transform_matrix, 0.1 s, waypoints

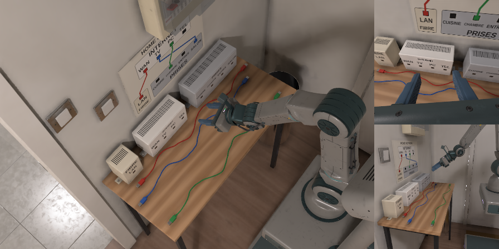R 537 55 251, 81 14 -58, 22 -97 8, 55. Base. Camera 4 608 1574, 37 -32 -87, -77 -63 -10
matrix: 0.549 0.219 0.807 0.537 0.187 -0.973 0.136 0.055 0.814 0.076 -0.575 0.251; gripper: 0.055
base: 0.000 0.000 0.000

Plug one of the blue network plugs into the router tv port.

matrix: 0.542 0.207 0.815 0.542 0.194 -0.974 0.119 0.076 0.818 0.094 -0.568 0.229
